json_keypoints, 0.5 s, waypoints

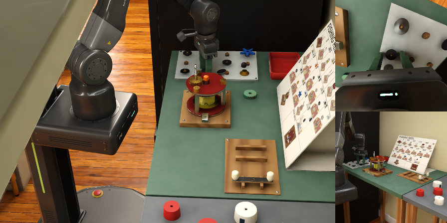R 378 283 20, 0 0 -100, -53 85 0, 48. Base. Camera 729 -1367 1041, -24 78 -58, 96 26 -4
{"arm": {"points": [378.0, 283.4, 140.0, 396.1, 254.2, 20.1, 359.8, 311.9, 19.9]}, "base": [0.0, 0.0, 0.000]}

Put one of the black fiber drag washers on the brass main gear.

{"arm": {"points": [378.4, 283.5, 140.4, 383.3, 274.6, 20.4, 372.8, 291.7, 20.4]}, "base": [-0.2, 0.1, 0.000]}
